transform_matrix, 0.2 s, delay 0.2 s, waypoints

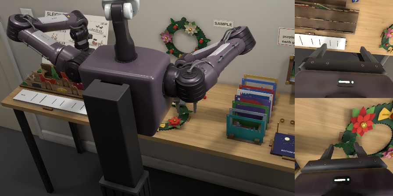R 400 -73 44, 14 5 -99, -29 96 0, 68. L 372 424 209, 0 0 -100, 0 -100 0, 110. Base. Camera -958 -608 1242, 70 38 -60, 40 -91 -11
right matrix: -0.946 -0.293 0.137 0.400 -0.289 0.956 0.046 -0.073 -0.144 0.004 -0.990 0.044; gripper: 0.068
left matrix: 1.000 0.001 -0.003 0.372 0.001 -1.000 -0.002 0.424 -0.003 0.002 -1.000 0.209; gripper: 0.110
base: 0.000 0.000 0.000

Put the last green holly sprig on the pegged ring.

right matrix: -0.949 -0.284 0.137 0.414 -0.281 0.959 0.045 -0.071 -0.144 0.005 -0.990 0.040; gripper: 0.067
left matrix: 1.000 0.001 -0.001 0.373 0.001 -1.000 -0.001 0.424 -0.001 0.001 -1.000 0.209
